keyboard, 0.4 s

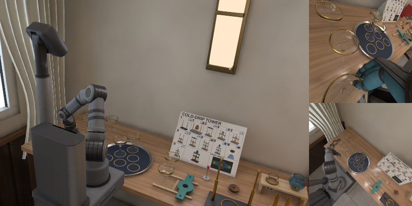R -417 883 1377, -39 91 12, 92 40 -4, 10, tips 13 28 104, 18 50 106, 3 51 105. Base. Camera 977, 3 39 92, 100 -8 0

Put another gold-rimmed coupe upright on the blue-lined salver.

> j1 x10 thumb 0 4 0 index 0 -5 -1 middle 0 -5 0
